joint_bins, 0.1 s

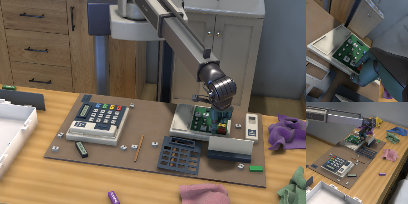R joints -15 84 296 17 -107 -143, 712 215 71, 13 -5 -99, -93 35 -14, 10, tips 15 27 122, 15 68 123, 6 36 87, -8 31 78, -19 32 70. Torso joints 711. Base. Camera 1986 -190 1025, -83 12 -54, 12 99 3

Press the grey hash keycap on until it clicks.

129 128 126 128 127 128 26 128 128 128 128 128 128 128 128 128 128 128 128 128 128 128 128 128 128 128
